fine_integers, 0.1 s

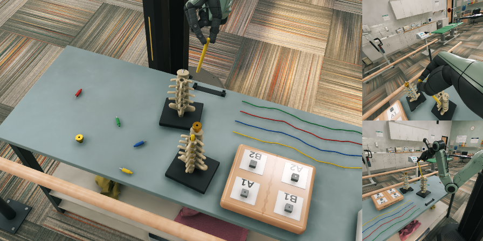R 422 -431 428, 59 -44 -68, -60 -80 0, 0, tips 19 43 148, 22 67 150, 8 54 76, -13 52 67. Base. Camera 867 -1078 1097, -38 46 -81, 77 64 1
42225,-43112,42810,25258,-8422,11109,0,1943,4266,14807,2179,6717,14987,803,5392,7615,-1350,5190,6738,0,0,0

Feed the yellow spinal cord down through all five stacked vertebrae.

40185,-43848,44155,23581,-9386,11950,0,2139,5442,14429,2353,5553,14582,800,5388,7597,-1349,5199,6741,3,0,-3
